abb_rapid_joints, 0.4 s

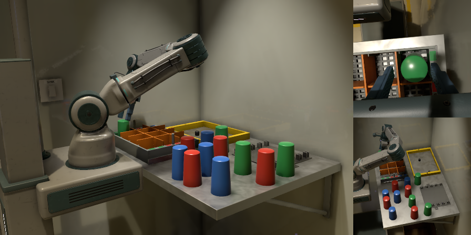R joints -162 -64 -89 119 -47 77 94, 305 276 124, -33 0 -94, 0 100 0, 60. Torso joints 571. Base. Camera -288 -1002 413, 54 81 -21, 83 -56 -3
MoveAbsJ [-161.6,-64.2,-88.6,119.1,-46.9,76.8,94.3], vmax, fine, tool0;
g_MoveTo 59.9;
Set_torso [571.3];
Set_base [0.0,0.0,0.0];

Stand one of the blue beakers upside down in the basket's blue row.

MoveAbsJ [-148.6,-62.7,-82.0,121.8,-47.2,82.5,88.1], vmax, fine, tool0;
g_MoveTo 63.9;
Set_base [0.1,0.0,0.0];
